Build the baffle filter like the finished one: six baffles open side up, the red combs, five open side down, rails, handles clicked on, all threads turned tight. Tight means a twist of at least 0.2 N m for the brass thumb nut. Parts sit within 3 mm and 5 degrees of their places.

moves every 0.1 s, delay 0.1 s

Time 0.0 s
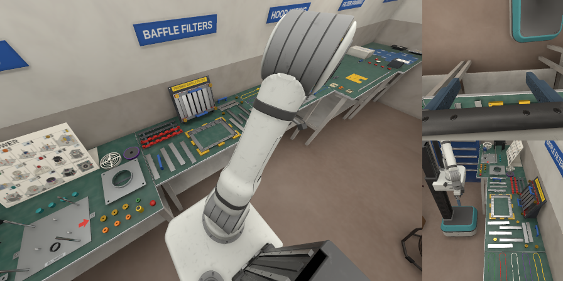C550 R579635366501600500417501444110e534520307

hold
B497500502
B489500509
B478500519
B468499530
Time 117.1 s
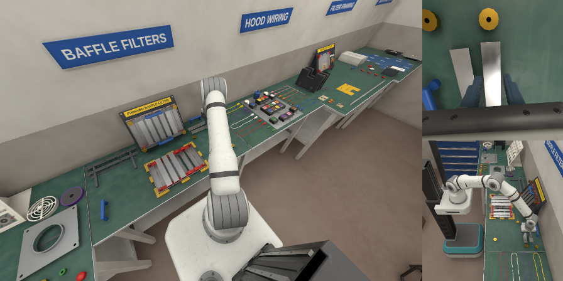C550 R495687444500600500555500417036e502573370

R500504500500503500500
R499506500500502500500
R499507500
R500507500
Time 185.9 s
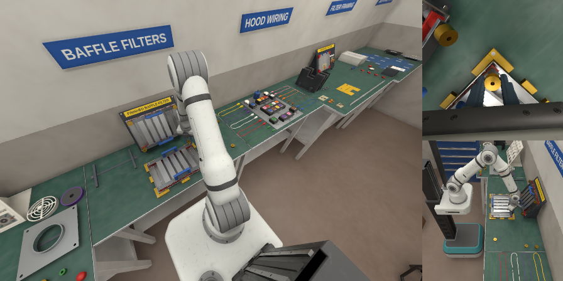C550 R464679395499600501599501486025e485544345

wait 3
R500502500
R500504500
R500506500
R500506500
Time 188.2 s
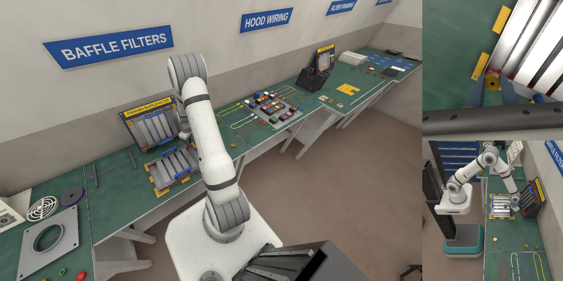C550 R464682395500600501448501415025e484546347

R500501499499558500500
R500501499500558500500
R500500499500558500500
R500500499500558500500
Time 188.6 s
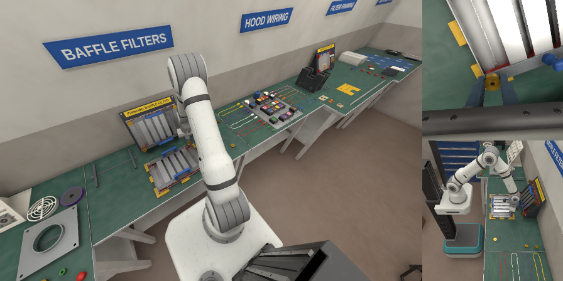C550 R464682395500600501402500482025e484546347

R500500499499559500500
R500500499499558501500
R500500499500557500500
R500500499500557500500
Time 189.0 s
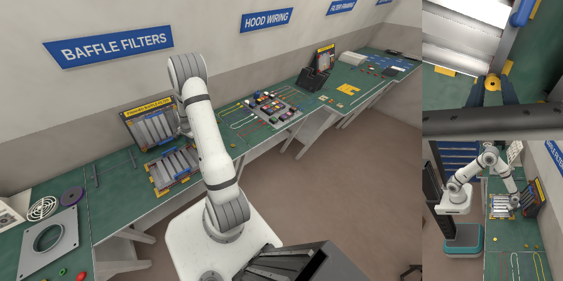C550 R464682395499600501421499562025e484546347

R500500499500558500500
R500500499499558500500
R500500499499557500500
R500500500500557500500
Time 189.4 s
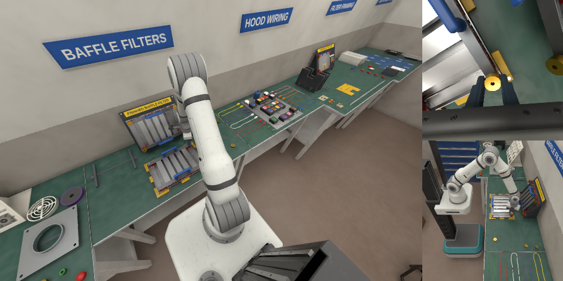C550 R464682395500600501493499600025e484546347

R500500500500558500500
R500500500500555500500
R500500500500537500500
R500499500500517501500
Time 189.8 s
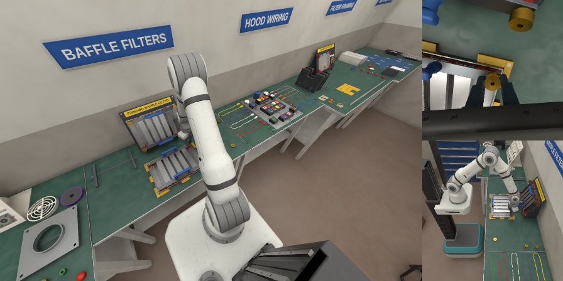C550 R464682395500600501568499573025e484546347

hold
R500499500500501500500
hold
hold
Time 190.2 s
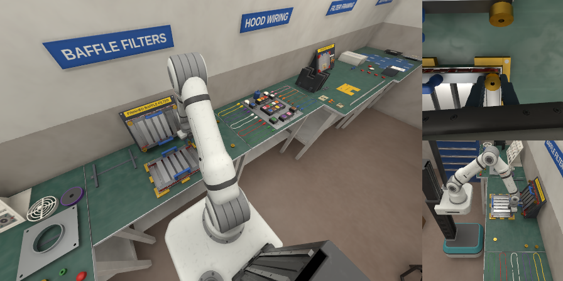C550 R464682395500600501579500562025e484546347

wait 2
R500500500500477500510
R500500500500454500509
R500500500500443500500
R500500500500443500500
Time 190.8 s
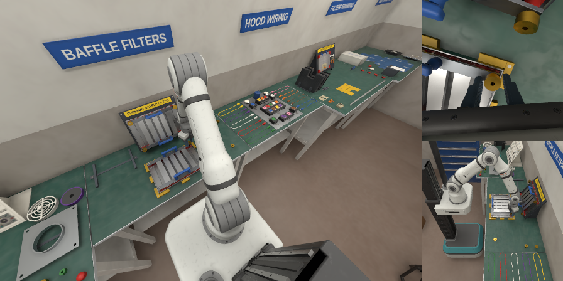C550 R464682395500600501546499589034e484546347

R500499500500443500500
R500499500500442500500
R500500500500442500500
R500500499500443500500
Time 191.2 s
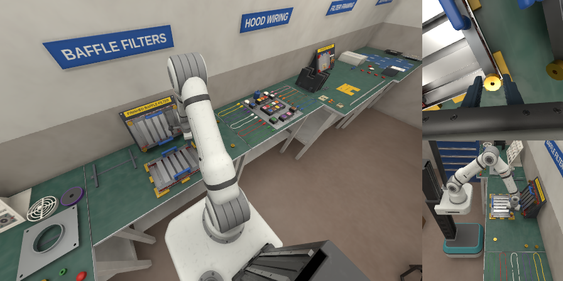C550 R464681395500600501465499594034e484546347

R500500499500443500500
R500500500500442501500
R500500500500442501500
R500500500500443500500
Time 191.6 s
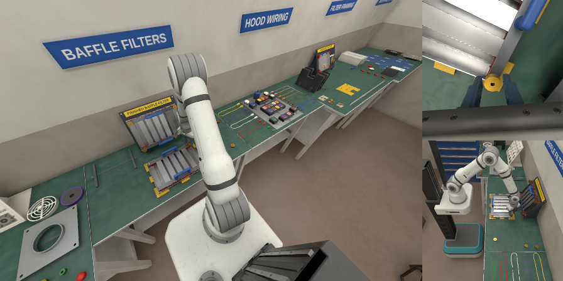C550 R464682395499600500407499536034e484546347

R500499500501443500500
R500499500501442500500
R501500500500442500500
R500500500500443500500
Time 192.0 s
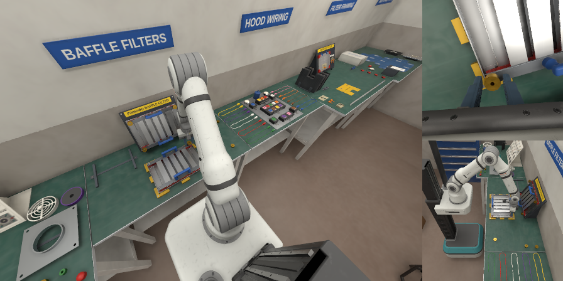C550 R464681395499600501411500455034e484546347

R500500500500443500500
R500500500501443500500
R500500500501443500500
R500500500500442500500
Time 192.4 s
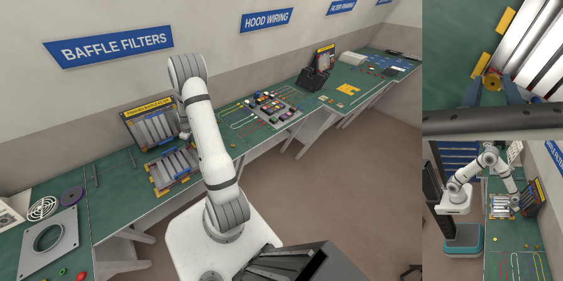C550 R464682395499600501473501404034e484546347

R500499500500442500500
R500500500500443500500
R500500499501443500500
R500500499501442500500
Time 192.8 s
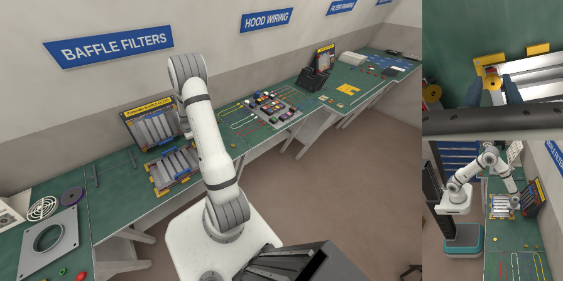C550 R464682395500600500553500415034e484546347

R500499500500442500500
R500499500500444500500
R500500500500450500500
R501500500500463500487
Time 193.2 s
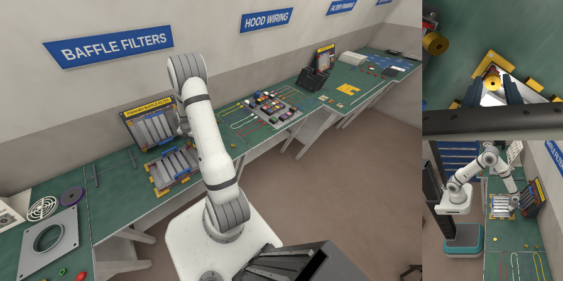C550 R464682395500600501596500473034e484546347

R500500500500499500500
R500500500500536501500
R500500500500554500500
R500500500500558500500
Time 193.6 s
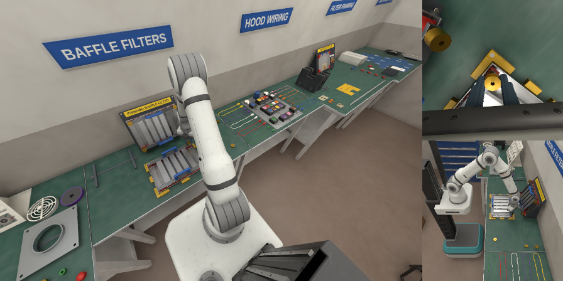C550 R464682395499600501595501469025e484546347

R500500500500558500500
R500500500500558500500
R500500500500557500500
R500500500499557500500
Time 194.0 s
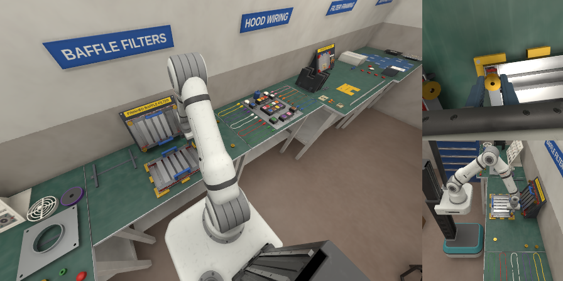C550 R464682395500600501540501408025e484546347

R500500500499557500500
R500500500500558500500
R500500500500558500500
R500500499499557500500
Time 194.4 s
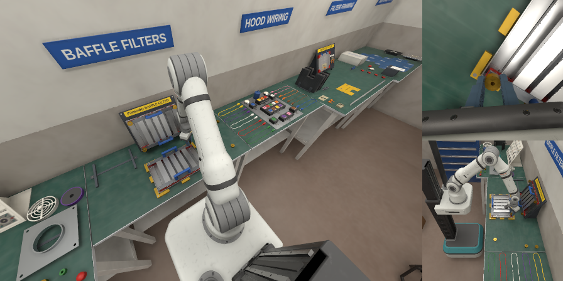C550 R464682395500600501459501409025e484546347

R500500499499557500500
R500500499500558500500
R500500499500558500500
R500500499499557500500
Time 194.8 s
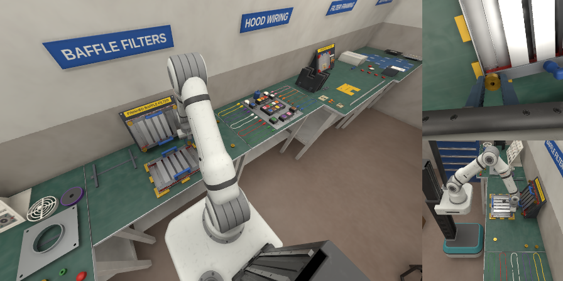C550 R464682395500600501405500469025e484546347

R500500499499557500500
R500500499500558500500
R500500499500558500500
R500500499499558500500
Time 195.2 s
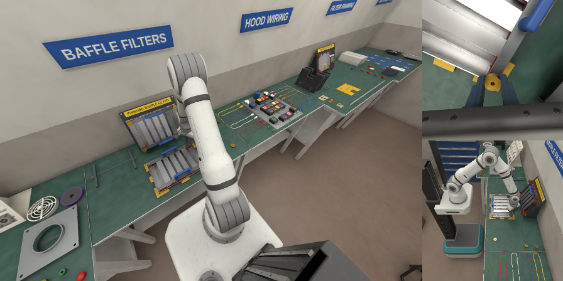C550 R464682395500600501413499550025e484546347

R500500499499557501500
R500500499500557500500
R500500499500558500500
R500500499499558500500
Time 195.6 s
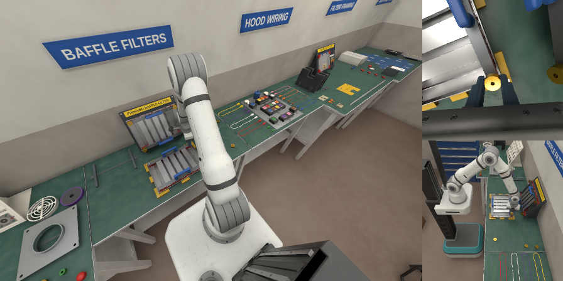C550 R464682395500600501479499598025e484546347

R500500500499557500500
R500500500500556500500
R500500500500550500500
R500500500500541500500
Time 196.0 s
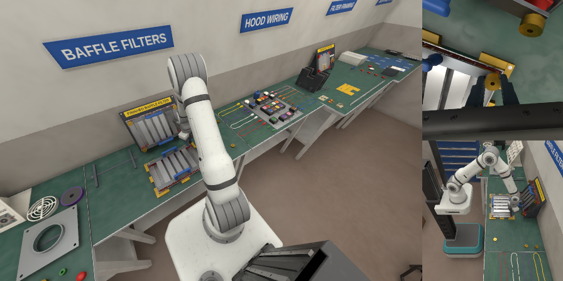C550 R464682395500600501557499582025e484546347

R500500500500524500500
hold
hold
hold
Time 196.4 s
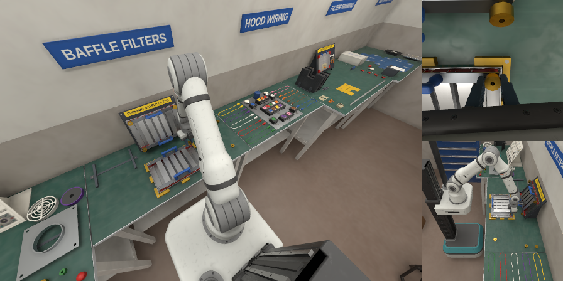C550 R464682395500600501578500562025e484546347

R500500500500477500510
R500500500500453500509
R500500500500443500500
R500500500500443500500
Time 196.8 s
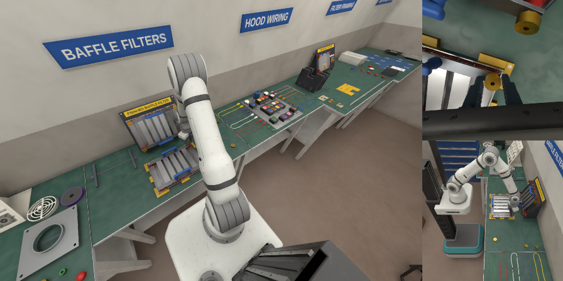C550 R464682395500600501545499589034e484546347

R500499500500443500500
R500499500500442501500
R500500500500442501500
R500500500500443500500
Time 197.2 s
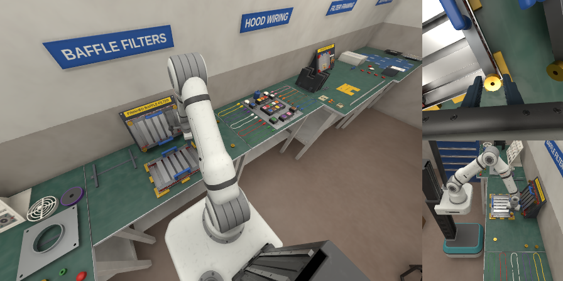C550 R464682395499600500464499593034e484546347

R500500500501443500500
R500500499501443500500
R501500499500443500500
R500499500500442500500
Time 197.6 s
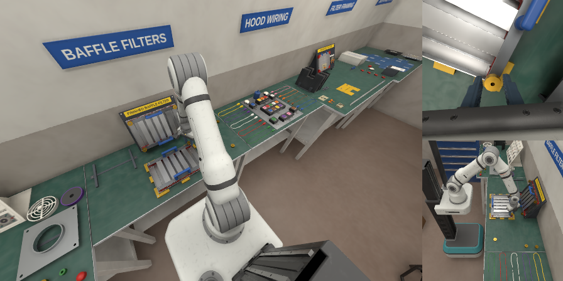C550 R464682395499600501407499537034e484546347

R500500500500442500500
R500500500500443500500
R500500500500443500500
R500499500501442500500
